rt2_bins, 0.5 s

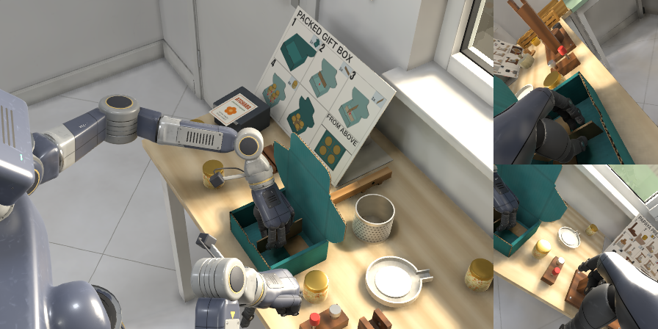R 412 -237 1013, 0 0 -100, 100 0 0, 72, tips 15 -12 123, 16 105 124, 6 44 74, -10 40 67, -22 39 60. L 555 11 839, -5 -4 -100, -3 100 -4, 17, tips 15 -31 124, 24 -63 126, 7 -63 126, -9 -40 66, -21 -40 59. Base. Camera 60 -774 2104, 33 59 -74, 86 -50 -1

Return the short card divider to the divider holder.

0 128 128 128 128 128 128 64 128 128 128 128 128 128 128 128 128 128 128 128 128 128 128 136 129 130 137 118 125 243 128 124 128 128 134 128 128 133 128 128 128 128 128 128 128 128 128 128
